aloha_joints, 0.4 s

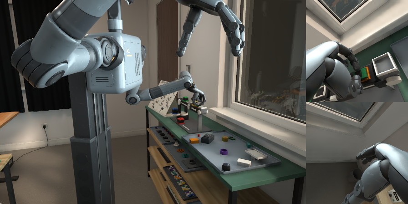R joints 0 81 40 103 -102 95 -165, 456 -441 523, 0 0 -100, 98 -18 0, 96, tips 17 -13 122, 29 106 123, 6 107 125, -18 107 121. L joints -19 20 18 122 4 -78 33, 391 510 179, -2 3 -100, -72 -69 0, 1, tips 17 -34 108, 25 -58 109, 6 -45 63, -13 -42 57. Torso joints 807. Base. Camera 465 -928 515, -25 94 -21, 97 26 -2
[-0.327, 0.350, 0.306, 2.137, 0.067, -1.366, 0.578, 0.01, 0.017, -0.034, 0.108, 0.025, -0.058, 0.109, 0.006, -0.045, 0.063, -0.013, -0.042, 0.057, -0.009, 1.416, 0.706, 1.795, -1.783, 1.659, -2.883, 1.00, 0.017, -0.013, 0.122, 0.029, 0.106, 0.123, 0.006, 0.107, 0.125, -0.018, 0.107, 0.121, 0.807, 0.000, 0.000, 0.000]

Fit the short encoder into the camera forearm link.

[-0.331, 0.340, 0.296, 2.098, 0.058, -1.324, 0.579, 0.00, 0.018, -0.042, 0.104, 0.024, -0.050, 0.105, 0.006, -0.045, 0.063, -0.013, -0.041, 0.057, 0.001, 1.428, 0.689, 1.793, -1.779, 1.653, -2.874, 1.00, 0.017, -0.013, 0.122, 0.029, 0.106, 0.124, 0.006, 0.107, 0.125, -0.018, 0.107, 0.121, 0.806, 0.000, 0.000, 0.000]
